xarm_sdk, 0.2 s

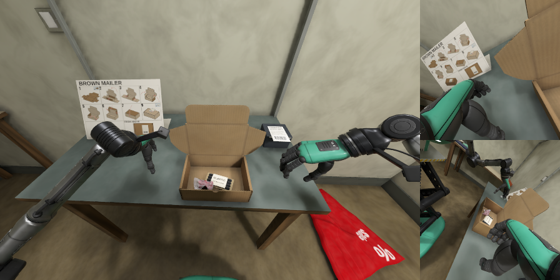R 400 -241 942, 1 13 -99, 16 98 13, 45, tips 15 17 124, 21 76 125, 4 76 125, -13 77 122, -28 80 109. L 477 231 910, 4 -6 -100, -95 -31 -2, 89, tips 15 5 125, 21 -98 125, 4 -99 125, -12 -99 121, -28 -99 105. Base. Camera 146 4 1298, 75 4 -66, 4 -100 -1
right.set_servo_cartesian([400.0, -241.2, 942.4, 172.8, -0.5, 170.6])
right.set_gripper_position(395)
right.move_thumb(14.9, 16.8, 124.3)
right.move_index(21.3, 76.5, 125.1)
right.move_middle(3.7, 76.3, 125.0)
right.move_ring(-12.6, 77.1, 121.6)
right.move_little(-27.8, 79.9, 109.2)
left.set_servo_cartesian([477.2, 230.9, 909.9, -178.8, -4.1, -71.9])
left.set_gripper_position(785)
left.move_thumb(14.6, 5.1, 124.6)
left.move_index(21.3, -98.4, 125.4)
left.move_middle(3.8, -98.7, 125.4)
left.move_ring(-12.3, -99.1, 121.4)
left.move_little(-28.0, -99.4, 105.0)
base.move(0.0, 0.0, 0.0)

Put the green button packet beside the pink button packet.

right.set_servo_cartesian([400.2, -241.4, 942.3, 172.8, -0.5, 170.6])
right.move_thumb(14.9, 16.5, 124.3)
right.move_index(21.2, 76.2, 125.1)
right.move_middle(3.7, 76.5, 124.9)
right.move_little(-27.7, 79.8, 109.2)
left.set_servo_cartesian([503.8, 277.1, 896.6, -178.1, -4.9, -62.5])
left.set_gripper_position(783)
left.move_thumb(14.7, 6.0, 124.8)
left.move_index(21.3, -98.6, 125.4)
left.move_middle(3.7, -98.7, 125.7)
left.move_ring(-12.6, -98.6, 121.5)
left.move_little(-27.9, -99.4, 105.0)
